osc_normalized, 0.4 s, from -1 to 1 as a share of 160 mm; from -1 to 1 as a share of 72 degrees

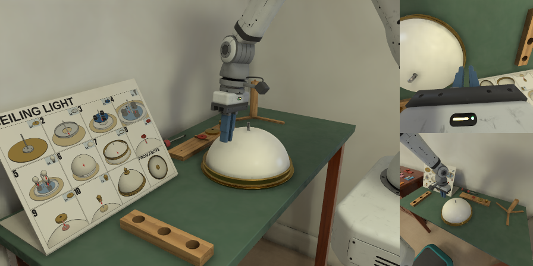R 518 27 136, 0 17 -99, -9 98 17, 11. Base. Camera -10 744 497, 61 -70 -37, -76 -65 -1

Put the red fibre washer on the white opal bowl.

[0.464, -0.340, -0.034, -0.041, -0.005, -0.001, 0.48, 0.000, 0.000, 0.000]
